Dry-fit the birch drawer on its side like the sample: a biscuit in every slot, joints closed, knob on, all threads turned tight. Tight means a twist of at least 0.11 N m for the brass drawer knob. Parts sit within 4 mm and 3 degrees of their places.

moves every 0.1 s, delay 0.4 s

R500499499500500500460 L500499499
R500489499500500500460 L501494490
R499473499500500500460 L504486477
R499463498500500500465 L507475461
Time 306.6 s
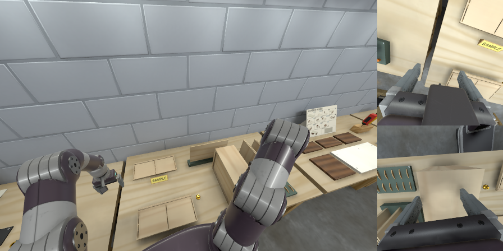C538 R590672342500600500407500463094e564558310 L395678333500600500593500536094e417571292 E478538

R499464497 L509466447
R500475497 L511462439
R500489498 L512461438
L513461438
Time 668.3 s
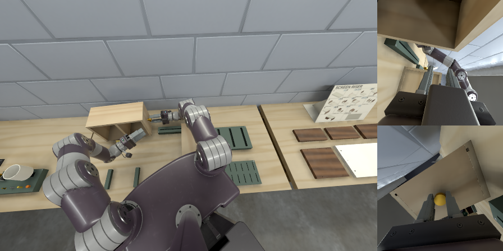C561 R431696373401500486506590457029e500634351 L431675339575500566500400500034e398609287 E466560

hold
hold
R500497499499500501521
hold
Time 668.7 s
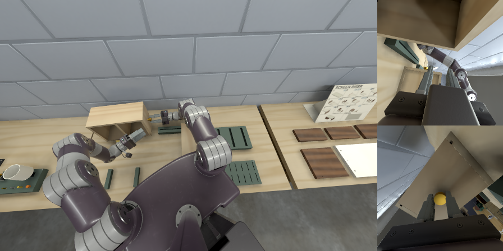C561 R431696373401500486509578438029e499634351 L431675339575500566500400500034e398609287 E466560

hold
hold
R503500499
R514497501
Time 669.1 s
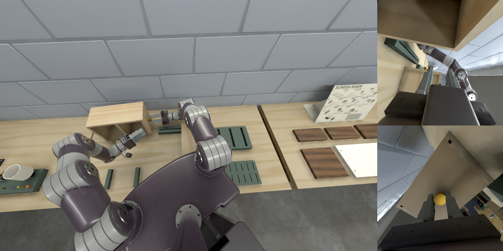C561 R431696373401500486509577437034e499634352 L431675339575500566500400500034e398609287 E466560

R527494503
R539490505
R546489505
R541491504
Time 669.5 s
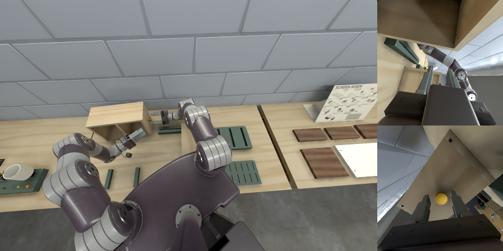C561 R432695374401499486509577436050e500634352 L431675339575500566500400500034e398609287 E466560

R529493502
R514496501
R505498499
hold
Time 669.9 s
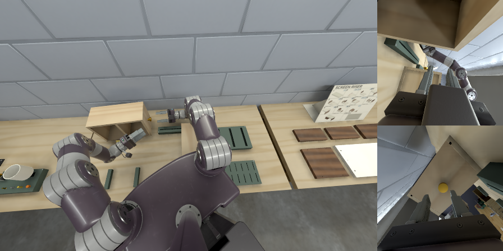C561 R446692376401499486508577436050e509630355 L431675339575500566500400500034e397609287 E466560

hold
L487501492500496500500
L472503485500492500500
L456505478500487500500
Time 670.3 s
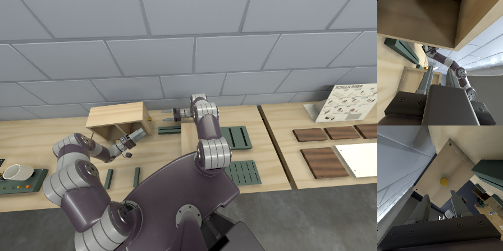C561 R453691377401499486508577436050e514628356 L431675339575500566500400500034e397609287 E466560

L446506473500484500500
L439507470500483500500
L438507469500482500500
L437507469500482500500
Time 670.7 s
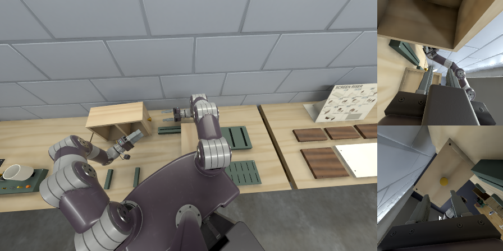C561 R453691376401499486508576436050e514628356 L425676336571501571500400501034e394610284 E466560

L438508469500482500500
L439508470500482501500
L444507472500483500500
L456505478500487500500
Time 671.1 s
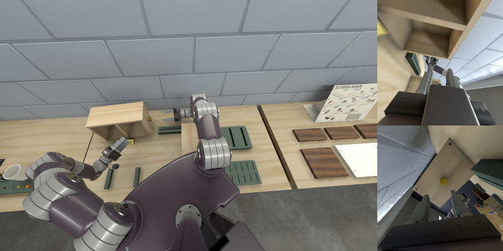C561 R454691377401499486508577436050e515628356 L402679325552500585500400501034e382612268 E466560

L470503484500491500500
L485501492500495500500
hold
L500499500
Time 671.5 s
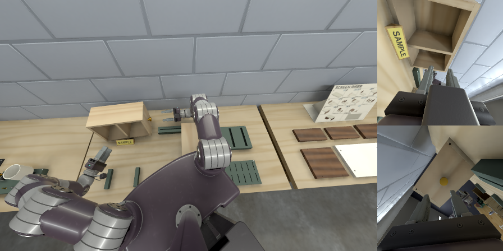C560 R454691377401499486508577436050e515628357 L376682313530500596500400500034e374616252 E466560

hold
hold
hold
hold
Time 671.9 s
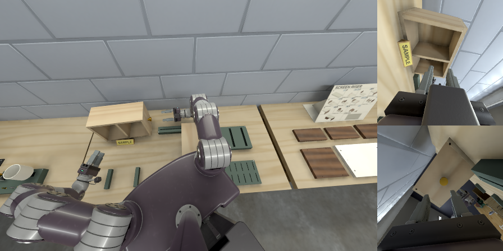C560 R454691377401499486508577436050e515628357 L368683309522500598499400500034e373618247 E466560

hold
hold
L502498500
hold
L501499499
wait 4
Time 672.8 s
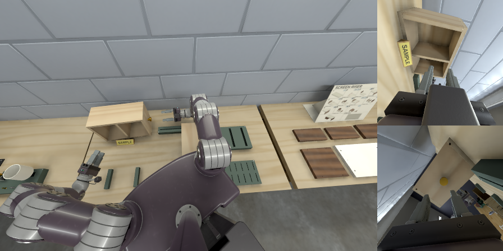C561 R454691377401499486508577436050e515628357 L368683309521500598499400500034e373618247 E466560

hold
hold
hold
hold
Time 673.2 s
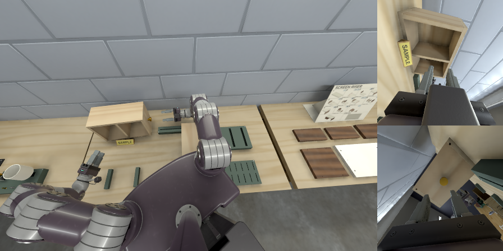C560 R454691377401499486508577436050e515628357 L368683309521500598500400500034e373618247 E466560

hold
hold
hold
hold
